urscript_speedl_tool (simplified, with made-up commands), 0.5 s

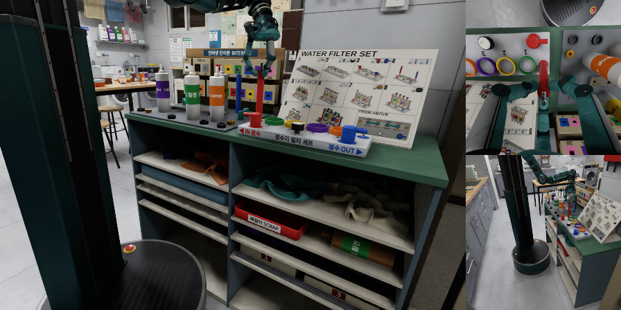R 93 33 858, 0 100 0, -43 0 90, 20, tips 0 -18 150, 16 9 151, -15 9 151. Base. Camera 983, 1 35 94, 100 -2 0

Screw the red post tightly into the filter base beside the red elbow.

speedl(in_tool([0.000, 0.000, -0.001, 0.00, -0.01, -2.14]), a=5)
rq_move(253)
set_thumb([0.000, 0.030, -0.014])
set_index([-0.041, -0.022, -0.025])
set_middle([0.045, -0.024, -0.027])
set_base([0.000, 0.000, 0.000])
